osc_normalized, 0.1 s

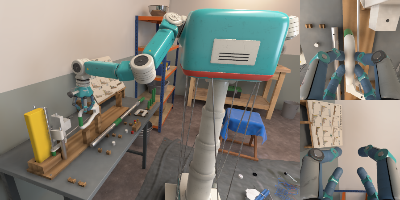R 307 125 469, 3 100 -3, 71 0 70, 42, tips 0 -28 123, 28 0 123, 0 28 123, -28 0 123. L -173 679 209, 0 7 -100, -55 84 5, 22, tips 0 17 122, 18 0 122, 0 -18 122, -17 0 122. Base. Camera -920 296 584, 93 7 -37, 9 -99 4

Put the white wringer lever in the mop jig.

[0.000, 0.000, 0.000, 0.000, 0.000, 0.000, 0.33, 0.000, 0.000, 0.000, 0.000, 0.000, 0.000, 0.000, 0.000, 0.000, 0.000, 0.000, 0.000, 0.001, -0.002, -0.013, 0.000, 0.000, 0.000, 0.89, 0.000, 0.000, 0.000, 0.000, 0.000, 0.000, 0.000, 0.000, 0.000, 0.000, 0.006, 0.006, 0.000, 0.000, 0.000]
